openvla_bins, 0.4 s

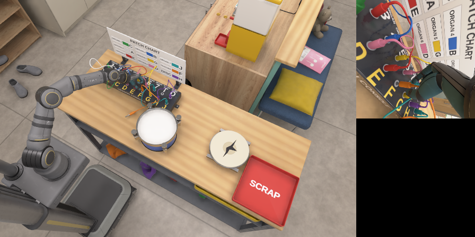R -213 -183 1394, 40 64 65, 56 -74 38, 10, tips 12 24 104, 12 55 106, 6 37 62. Base. Camera 1259, 0 -45 -89

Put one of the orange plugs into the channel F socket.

128 128 127 155 92 146 16 129 132 128 129 123 127 128 128 128 128 128 128
